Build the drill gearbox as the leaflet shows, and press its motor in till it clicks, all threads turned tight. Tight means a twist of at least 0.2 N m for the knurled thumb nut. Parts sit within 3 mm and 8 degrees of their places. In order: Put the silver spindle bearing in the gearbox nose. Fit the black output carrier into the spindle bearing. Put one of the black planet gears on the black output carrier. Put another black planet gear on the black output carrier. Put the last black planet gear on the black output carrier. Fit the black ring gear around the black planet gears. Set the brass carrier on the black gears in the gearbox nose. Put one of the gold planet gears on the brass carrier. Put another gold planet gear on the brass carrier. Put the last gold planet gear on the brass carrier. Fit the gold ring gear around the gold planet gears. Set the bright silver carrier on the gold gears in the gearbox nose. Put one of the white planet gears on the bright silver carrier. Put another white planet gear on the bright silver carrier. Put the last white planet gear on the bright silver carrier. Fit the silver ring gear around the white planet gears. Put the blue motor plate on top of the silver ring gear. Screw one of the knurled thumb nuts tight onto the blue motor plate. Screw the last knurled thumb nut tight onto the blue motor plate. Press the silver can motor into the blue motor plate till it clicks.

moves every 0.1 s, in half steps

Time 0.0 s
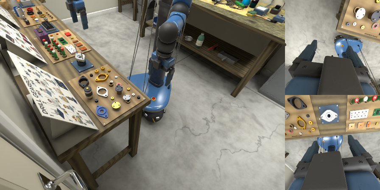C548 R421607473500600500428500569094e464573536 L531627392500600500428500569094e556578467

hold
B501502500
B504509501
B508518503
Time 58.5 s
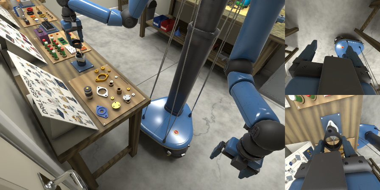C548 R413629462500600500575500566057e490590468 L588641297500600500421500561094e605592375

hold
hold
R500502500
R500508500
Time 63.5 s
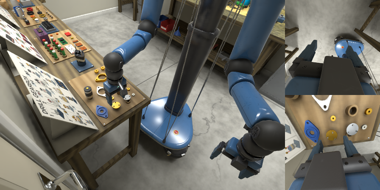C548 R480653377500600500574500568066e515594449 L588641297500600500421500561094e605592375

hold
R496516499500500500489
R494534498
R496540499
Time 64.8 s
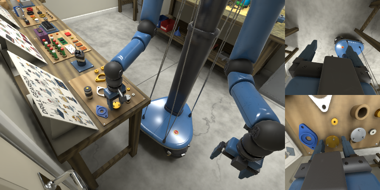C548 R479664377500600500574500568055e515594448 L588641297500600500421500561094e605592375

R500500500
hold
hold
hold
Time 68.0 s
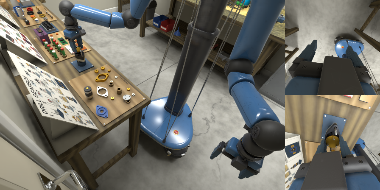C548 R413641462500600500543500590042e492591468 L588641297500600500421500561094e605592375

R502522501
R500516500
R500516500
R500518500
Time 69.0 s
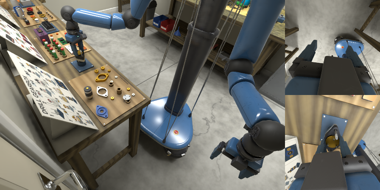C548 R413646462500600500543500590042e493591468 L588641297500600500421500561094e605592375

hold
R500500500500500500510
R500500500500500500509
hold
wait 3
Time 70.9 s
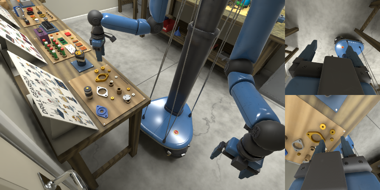C548 R452646449500600500504500600051e526597471 L588641297500600500421500561094e605592375

R572560478498478499500
R544554486498488499500
R519540493500494500500
R505518497
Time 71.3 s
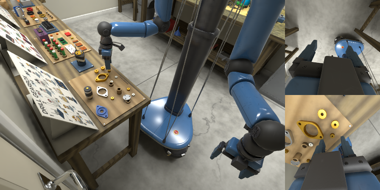C548 R461656447500600500495500600051e536597474 L588641297500600500421500561094e605592375

hold
R500500500
hold
R500502500500500500476
R499510502
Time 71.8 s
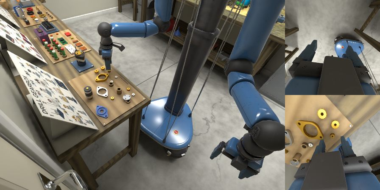C548 R461657447500600500495500600051e536597474 L588641297500600500421500561094e605592375

R498518501
R498522499
R500520500
R500520500
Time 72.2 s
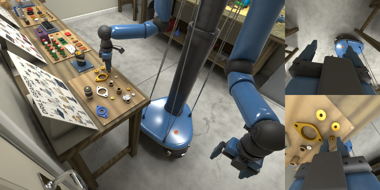C548 R460661447500600500495500600027e535597474 L588641297500600500421500561094e605592375

R500522500
R500524500
R500520500
R500510500
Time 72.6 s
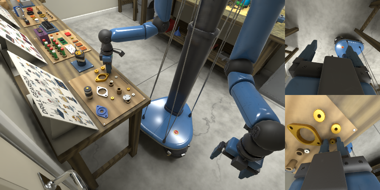C548 R460666447500600500495500600027e535597474 L588641297500600500421500561094e605592375

hold
hold
R500500500500500500479
hold
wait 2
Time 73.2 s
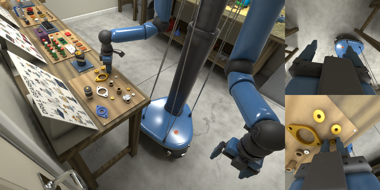C548 R460667447500600500495500600017e535597474 L588641297500600500421500561094e605592375

hold
hold
R500492500
R500472500
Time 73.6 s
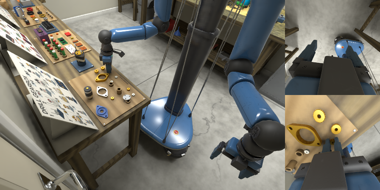C548 R460666447500600500495500600014e535597474 L588641297500600500421500561094e605592375

R493450504500494500500
R470430510500478500500
R446418513500462500500
R426418517501448498500
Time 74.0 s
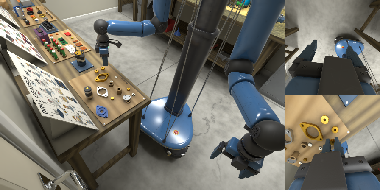C548 R454651448500600500479500598014e530597472 L588641297500600500421500561094e605592375

R414424520501440498500
R410430520500438500500
R409438522500434500500
R405444523502430501500
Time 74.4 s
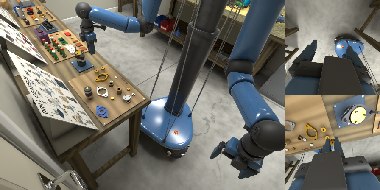C548 R434636453501600499436501577014e510596468 L588641297500600500421500561094e605592375

R403458524501430502500
R405480523499432502500
R423504518500444500500
R457524510499468502500
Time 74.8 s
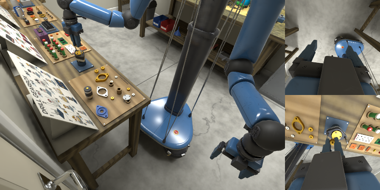C548 R414631458501600500407501537014e491590467 L588641297500600500421500561094e605592375

R486530504499488502500
R500518500
hold
hold
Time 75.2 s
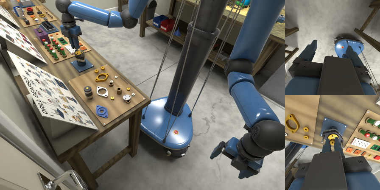C548 R412635458500600499405500532014e490590467 L588641297500600500421500561094e605592375

hold
R498514501
R498526501
R500526500
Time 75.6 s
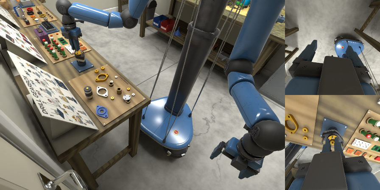C548 R412638458500600499405501532014e491590467 L588641297500600500421500561094e605592375

R502522501
R502518501502498501500
R500516500
R500516500
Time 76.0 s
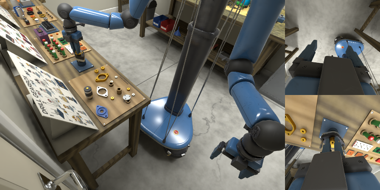C548 R412642458500600500405500531014e491590467 L588641297500600500421500561094e605592375

R500514500
R500508500
R500502500
hold
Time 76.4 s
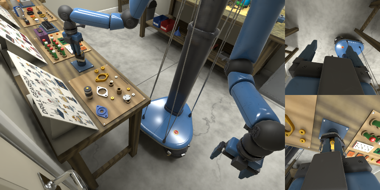C548 R412644458500600500405500531014e491590467 L588641297500600500421500561094e605592375

hold
R500502500500500500510
R500502500500500500507
hold
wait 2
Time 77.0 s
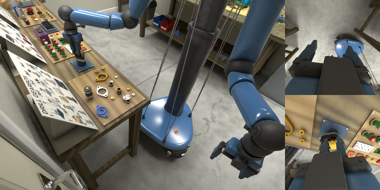C548 R412645458500600500405500531021e491590467 L588641297500600500421500561094e605592375

hold
R500486500
R502466501
R502446499500502500500
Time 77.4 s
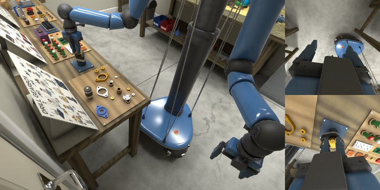C548 R412641458500600500405500531021e491590467 L588641297500600500421500561094e605592375

R506432494500504500500
R523444474500512500500
R551478444498524499500
R570506423498532499500
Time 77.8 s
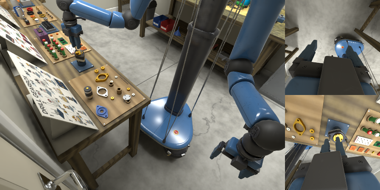C548 R416631454500600500408500538021e494592465 L588641298500600500421500561094e605592375

R576520415500536500500
R578526415501536498500
R578528415501538498500
R576528415498538499500
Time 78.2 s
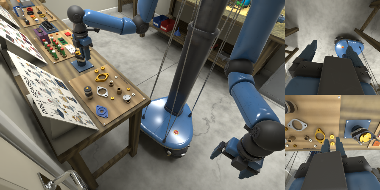C548 R435636433500600501424499565021e507595463 L588641297500600500421500561094e605592375

R576530415498538499500
R578528415498538499500
R579528413498536499500
R579528413498536499500
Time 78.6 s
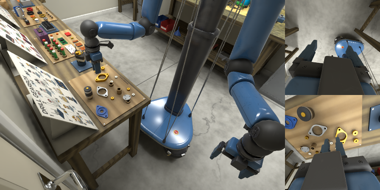C548 R452642414500600500446500584021e515596462 L588641297500600500421500561094e605592375

R577530413498538499500
R574532416498536499500
R571538419498534499500
R555542437498528499500
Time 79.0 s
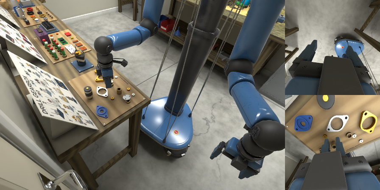C548 R469650395499600500471500596021e517596459 L588641297500600500421500561094e605592375

R532544464499516498500
R513534485499506498500
hold
hold
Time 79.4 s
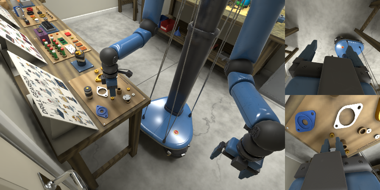C548 R474656390500600500478500598021e517596457 L588641297500600500421500561094e605592375

hold
R500500500
R501508498500500500505
R499520498
